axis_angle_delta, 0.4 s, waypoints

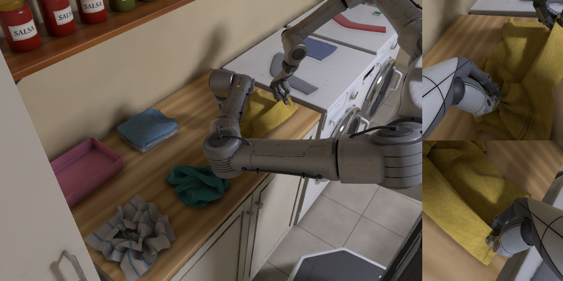R 526 -322 44, -48 0 -88, 88 -1 -48, 0, tips 19 54 130, 27 62 137, 6 59 134, -11 54 132. L 631 -79 59, -34 4 -94, -64 72 26, 0, tips 19 -51 132, 27 -62 136, 6 -60 136, -11 -53 131. Base. Camera 128 864 915, 41 -63 -67, -84 -54 0

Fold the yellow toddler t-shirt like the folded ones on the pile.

right position: 0.7 -0.2 -1.2; rotation: -0.01 0.82 -0.57 4.8; thumb: 0.3 2.5 -1.5; index: -0.7 -2.4 -1.2; middle: 0.0 -1.0 -0.5; ring: 0.0 0.0 0.0
left position: 1.4 -0.2 -2.6; rotation: 0.14 0.99 -0.02 4.0; thumb: 0.4 -3.1 -1.8; index: -0.6 2.5 -1.2; middle: 0.0 1.2 -0.6; ring: 0.0 0.0 0.0
base: 0.0 0.0 0.0
